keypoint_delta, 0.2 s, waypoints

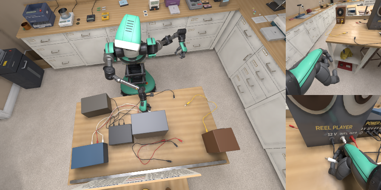R 1 1111 353, 46 86 -19, -40 1 -91, 4, tips 18 33 107, 18 59 108, 7 43 74, -10 40 66, -21 39 59. L 292 985 864, -38 88 -29, -65 -3 76, 17, tips 17 -24 106, 17 -69 108, 6 -43 74, -10 -40 66, -22 -39 60. Base. Camera 1110, -5 90 43, 100 5 0

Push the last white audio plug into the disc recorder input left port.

R501498501497501495501501504t500502500i501495500m500500499r500500500l500500500 L500500500503500496497500503t500500500i500500499m500500500r500500500l500500500
